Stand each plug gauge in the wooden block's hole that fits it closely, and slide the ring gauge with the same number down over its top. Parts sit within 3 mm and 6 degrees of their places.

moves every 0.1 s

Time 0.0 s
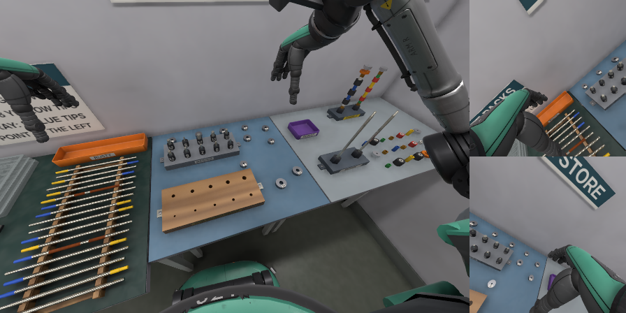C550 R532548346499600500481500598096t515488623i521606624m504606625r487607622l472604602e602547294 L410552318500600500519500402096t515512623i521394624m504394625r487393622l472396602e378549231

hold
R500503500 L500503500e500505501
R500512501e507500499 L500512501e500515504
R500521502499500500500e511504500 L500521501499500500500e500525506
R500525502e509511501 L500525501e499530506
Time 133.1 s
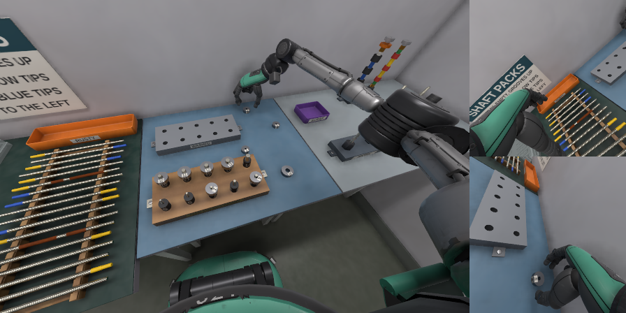C554 R516597385501600506405500530052t515513625i524580626m506580626r490541566l479539559e578547305 L392544292500600500518500402096t515512623i521394624m504394625r487393622l472396602e379556211

hold
R500500499
hold
hold
R500507500t500503500i499497500m500496500
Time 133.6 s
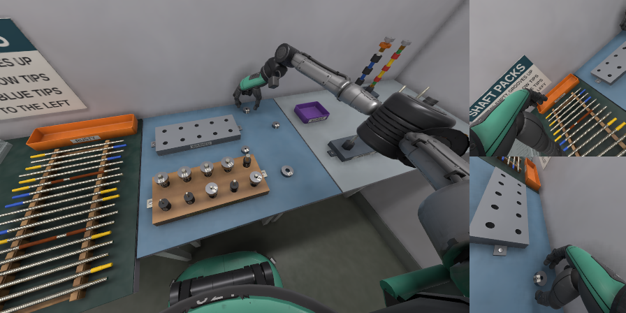C554 R516599385501600506405499530052t515513625i524580626m506580626r490541566l479539559e578548304 L392544292500600500518500402096t515512623i521394624m504394625r487393622l472396602e379556211

R500514501t500509500i499491500m500491500
R500512500t500512500i500487500m500487500
Rt500512499i500487499m500487499
Rt500511499i500490499m500493499
Rt500499500m500494500
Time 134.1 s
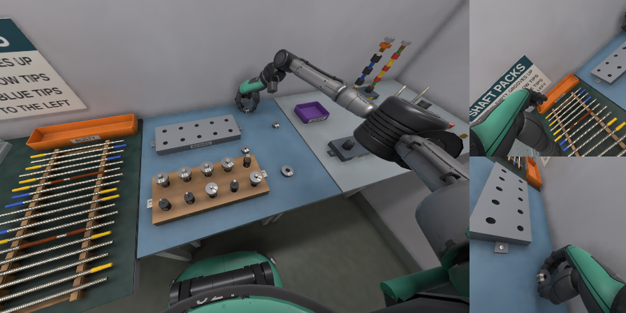C554 R516603385501600506405499530026t515526625i524567626m506566626r490541566l479539559e578550304 L392544292500600500518500402096t515512623i521394624m504394625r487393622l472396602e379556211

Rt500501499i500498499m500498499
Rt501507498i499497499m500497498r500500499l500500499
R501500500t501513497i499496499m500496498r500500497l500500497
R501498500
R501491500i499494499m500495499r500500497l501500497
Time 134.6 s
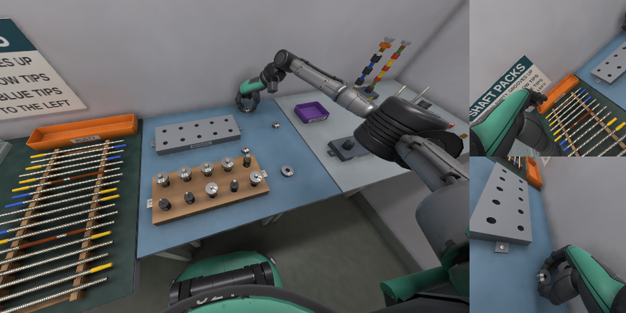C554 R516603385501600506405499530024t515526624i524566625m506565625r490541564l479539557e578550304 L392544292500600500518500402096t515512623i521394624m504394625r487393622l472396602e379556211

R500482500m500494498r500500497
R499468500l501501498
R499458499r500500497l500500498
R499451497500498500500
R499452492499495500500r499501497l500500498e504478502
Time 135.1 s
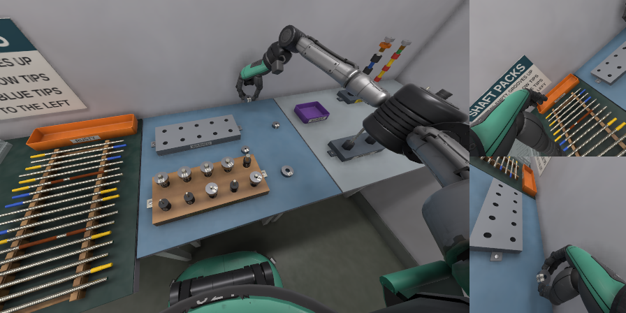C554 R516586385501600506404500529024t515526624i524566626m506565625r491540559l479540554e580544305 L392544292500600500518500402096t515512623i521394624m504394625r487393622l472396602e379556211

R497464478499489501500
R496480463500485500500
R495493455500482500500r500501499l500501499
R494497453499481500500
R493500453499481500500
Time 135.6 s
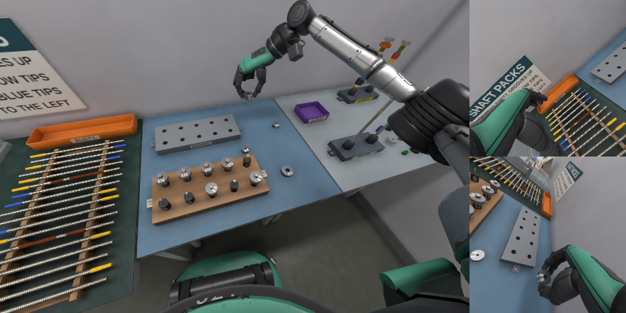C554 R514575367500600506400499503024t515526624i524566626m506565625r490542557l478541552e588542302 L392544292500600500518500402096t515512623i521394624m504394625r487393622l472396602e379556211

R493501453499481500500r500501499l500501499
R494501453499481501500e515503491
R494501453499481501500e513501492
R494501453499481500500
R493501452499481500500
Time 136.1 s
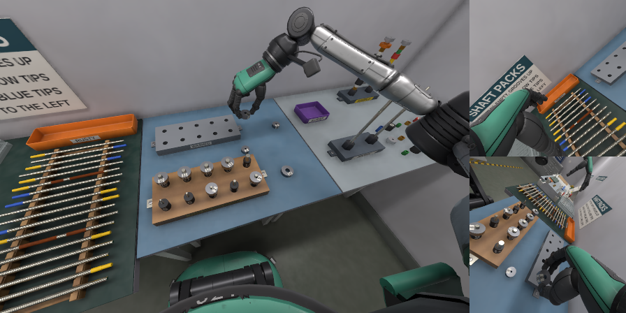C554 R511576343497600506405499470024t515526624i524566626m506565625r490543556l478542551e596543297 L392544292500600500518500402096t515512623i521394624m504394625r487393622l472396602e379556211

R493500453499481500500
R493500453499481500500
R494500453499482500500
R494500453499482500500e503501498
R493500453499481500500e502500499
